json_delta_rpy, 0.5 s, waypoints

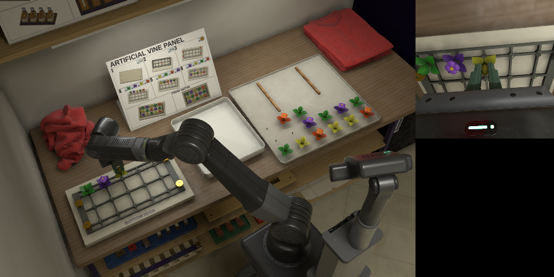R 598 360 93, 1 0 -100, -10 -99 0, 12. Base. Camera -438 561 1520, 53 -30 -79, -55 -84 -5

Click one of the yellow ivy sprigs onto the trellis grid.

{"arm": {"position": {"x": 1.1, "y": 1.7, "z": -14.0}, "rotation": {"roll": -0.2, "pitch": 0.6, "yaw": -0.7}, "grip": 0.00}, "base": {"forward": -0.1, "left": 0.0, "turn_left": 0.0}}
